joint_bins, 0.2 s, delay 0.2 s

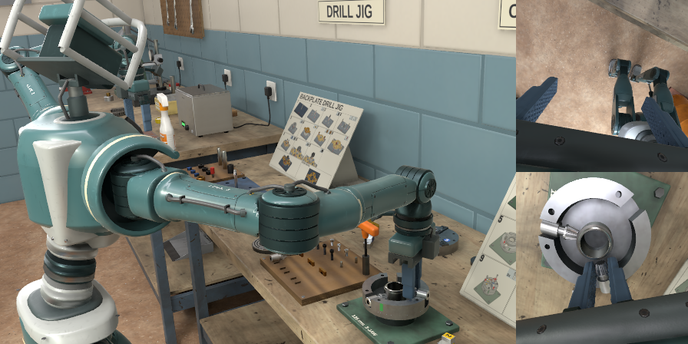R joints 89 73 -95 83 -89 84 81, 455 -486 79, 0 0 -100, 94 34 0, 17. L joints 16 122 14 127 -47 93 -142, 269 318 312, 0 0 -100, 0 -100 0, 110. Torso joints 394. Base. Camera -267 -1118 628, 51 80 -31, 83 -55 -7

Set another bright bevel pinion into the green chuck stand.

127 128 128 128 128 127 128 0 128 128 128 128 128 128 128 255 128 128 128 128
